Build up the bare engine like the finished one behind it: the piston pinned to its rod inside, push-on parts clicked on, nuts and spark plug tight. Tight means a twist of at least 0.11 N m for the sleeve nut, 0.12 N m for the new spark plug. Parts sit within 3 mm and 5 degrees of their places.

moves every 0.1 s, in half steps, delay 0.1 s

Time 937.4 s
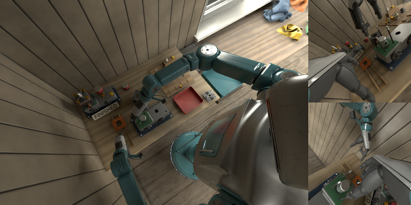C570 R472693303500600499428499431063t515497625i518598626m505552603e551640356 L450706265500600500546500411068t515510624i515397624m506456574e493670180

Rt500496499m500499489
Rm500500496
hold
hold
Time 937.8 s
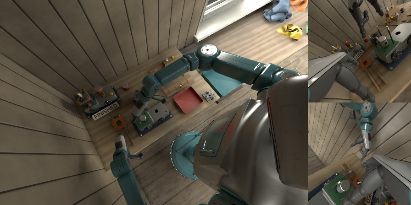C570 R472693303500600499428499431072t515488623i516606624m506544576e551640356 L450706265500600500546500411068t515510624i515397624m506456574e493670180

hold
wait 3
R502482501t500501501i500498501e499482504 L502482501
R504468508500504500500t500507502i500493502 L504464508500506500500
R521474535500512500500t500511501i500489501 L514452534500524500500
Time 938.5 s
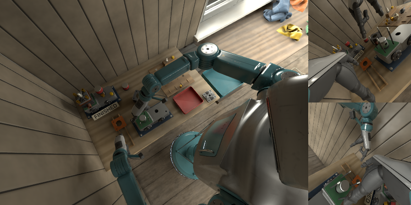C570 R472690303499600499428499431071t515488623i516605624m506544574e551638356 L450704265500600500546500411068t515510624i515397624m506456574e493670181

R540494562500522500500t500512501i499488501 L530456565500546500500
R551516584500530500500t500510499i499488495 L541468589500562500500
R554536589500532500500t500508495i500488488 L545482600500570500500
R557546589500532497500t500510489i501488483e576514556 L545488600500572500500
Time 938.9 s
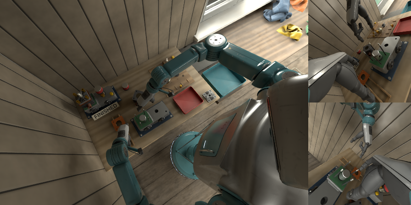C570 R480690317499600500417499444048t515503624i515588623m506544574e560636367 L457696279499600500513500401068t515510624i515397624m506456574e487668190

R555546588500532497500t500511483i501490487e578510550 L545490600500572500500
R557546589500532500500t501509486i501490493e574510542 L547490602500572500500
R557546589500532500500t501511492i501490499 L547492602500572500500
R557546589500532500500t501511497i501495500 L547492602500572500500
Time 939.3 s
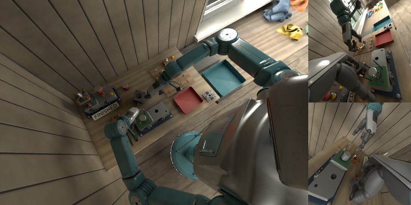C570 R492700335499600500406499465028t516516608i516573608m506544574e576639377 L466694300500600500461500408068t515510624i515397624m506456574e482665214

R554544589501532498500t501505499i501495500 L544494599500570500500
R552542585501530498500 L538512590502562501500
R552542582500530500500t500499500 L532534575502554501500
R552544582500530500500t500501500i500499500 L522546546500536500500
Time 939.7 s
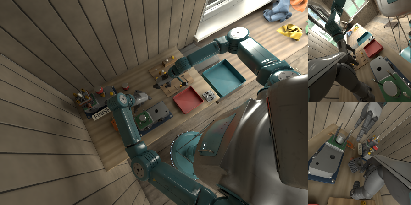C570 R504709354500600500401500487018t517523606i518567608m506544574e592642382 L475695320500600500423500436068t515510624i515397624m506456574e484655242

R554544587500532500500t500503500 L509546520500516500500
R554544589501532498500t501504500e555504505 L499538504
R554544589501532498500t500501499i500498499e549502503 L497524498
R554546589500532500500t500501500i500499500e544504499 L498510499
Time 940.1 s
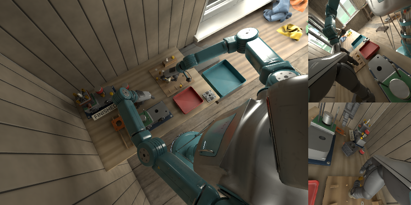C570 R515719372500600500401500510014t517526606i518567608m506544574e605644384 L477703324500600500416500446068t515510624i515397624m506456574e490651254

R557546589500532500500t500501499i500498499e540504498
R557546589500532500500t500506499i501495498m500500497
R555546588501534498500t500501500i500501500m500499500
R552544588501532498500t500500501m500500501
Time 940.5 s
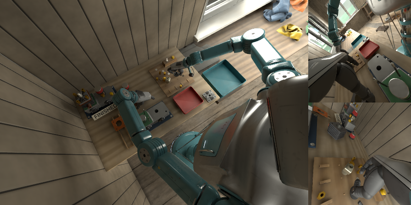C570 R527728391500600499406500533010t517529605i518563606m506544573e613645383 L477704324500600500416500446068t515510624i515397624m506456574e490652254

R552542585502530501500
R543534571502526501500
R532526549501518498500
R517516529501510498500
